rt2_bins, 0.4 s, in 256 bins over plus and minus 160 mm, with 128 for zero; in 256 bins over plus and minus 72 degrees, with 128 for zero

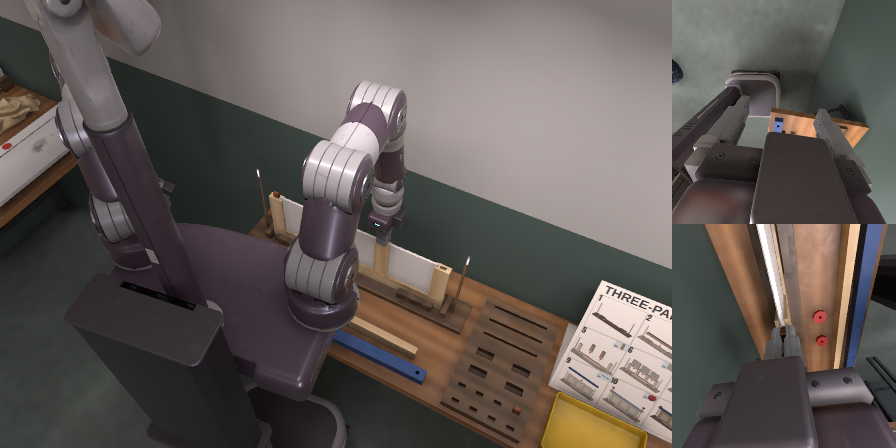R 396 -212 203, 0 0 -100, -99 17 0, 7. L 270 374 203, -1 -1 -100, 99 -17 -1, 94. Base. Camera -400 -393 1276, 58 22 -78, 34 -94 -2

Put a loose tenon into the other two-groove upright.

0 129 128 128 128 128 128 198 128 128 128 128 128 128 0 128 128 128
